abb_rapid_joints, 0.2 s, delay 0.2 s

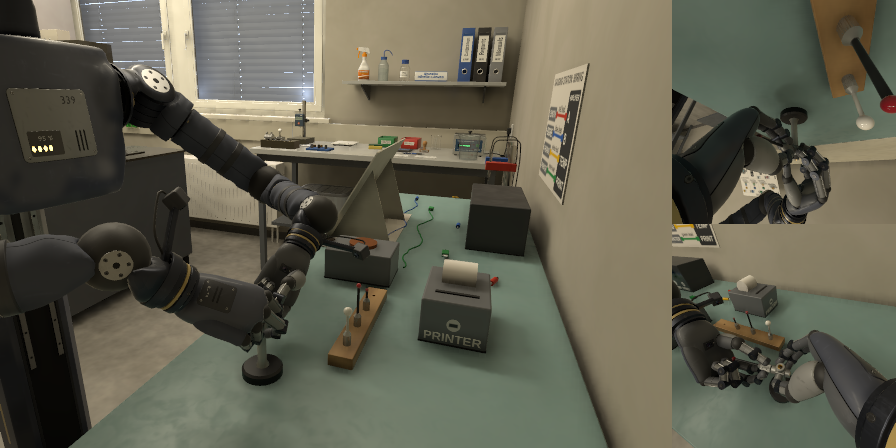R joints 50 39 -66 104 56 -42 58, 531 -15 932, -15 60 -78, 97 24 0, 19, tips 15 29 124, 24 63 125, 6 63 125, -10 43 56, -22 42 50. L joints 40 36 -52 91 99 -61 143, 526 22 930, 24 -97 0, 36 9 93, 5, tips 16 -38 123, 24 -57 125, 6 -57 124, -10 -40 62, -21 -40 56. Torso joints 734. Camera 853 -439 1244, -41 86 -29, 90 44 2
T_ROB_R: MoveAbsJ [49.9,39.3,-66.2,103.8,55.7,-42.1,58.2], vmax, fine, tool0;
T_ROB_R: g_MoveTo 18.8;
T_ROB_R: Set_thumb [15.2,29.3,124.4];
T_ROB_R: Set_index [24.2,63.1,125.1];
T_ROB_R: Set_middle [6.0,63.1,124.8];
T_ROB_R: Set_ring [-9.7,43.1,55.6];
T_ROB_R: Set_little [-22.0,41.9,50.5];
T_ROB_L: MoveAbsJ [39.6,35.8,-51.5,91.0,99.1,-61.0,143.0], vmax, fine, tool0;
T_ROB_L: g_MoveTo 4.5;
T_ROB_L: Set_thumb [15.7,-37.6,123.3];
T_ROB_L: Set_index [23.7,-57.1,124.9];
T_ROB_L: Set_middle [6.3,-57.2,124.2];
T_ROB_L: Set_ring [-9.6,-40.2,61.8];
T_ROB_L: Set_little [-21.2,-39.7,55.8];
Set_torso [734.3];

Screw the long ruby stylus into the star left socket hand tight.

T_ROB_R: MoveAbsJ [49.8,39.2,-66.2,103.7,55.6,-42.1,58.2], vmax, fine, tool0;
T_ROB_R: g_MoveTo 4.3;
T_ROB_R: Set_thumb [15.9,43.2,120.1];
T_ROB_R: Set_index [23.4,58.0,123.8];
T_ROB_R: Set_middle [6.3,57.0,122.0];
T_ROB_R: Set_ring [-9.8,43.3,55.5];
T_ROB_R: Set_little [-21.4,41.1,50.9];
T_ROB_L: MoveAbsJ [28.9,40.4,-52.7,107.8,53.4,-35.1,136.3], vmax, fine, tool0;
T_ROB_L: g_MoveTo 0.5;
T_ROB_L: Set_thumb [15.6,-46.9,119.7];
T_ROB_L: Set_index [22.5,-52.0,123.1];
T_ROB_L: Set_middle [6.3,-54.2,123.1];
T_ROB_L: Set_ring [-9.5,-41.5,57.0];
T_ROB_L: Set_little [-20.9,-40.3,53.3];
